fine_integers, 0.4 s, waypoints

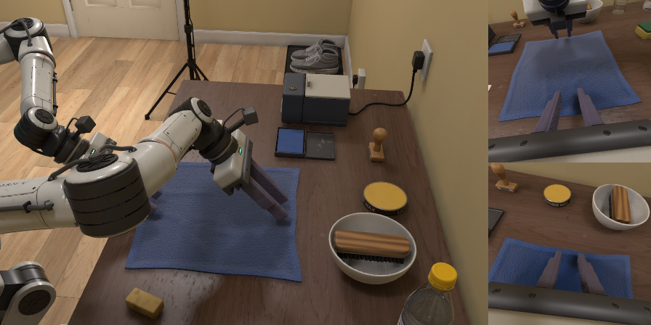R 601 -393 38, 47 -43 -77, -67 -74 0, 35. L 409 -218 38, 56 -52 -65, -68 -74 0, 35. Camera 123 -897 688, 48 62 -62, 79 -62 -1
60100,-39334,3845,25564,-9898,9248,3511,40867,-21821,3760,24267,-9444,11240,3533

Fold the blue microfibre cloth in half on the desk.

60181,-39452,1554,25571,-9875,9270,3511,41029,-21929,1497,24258,-9429,11246,3533
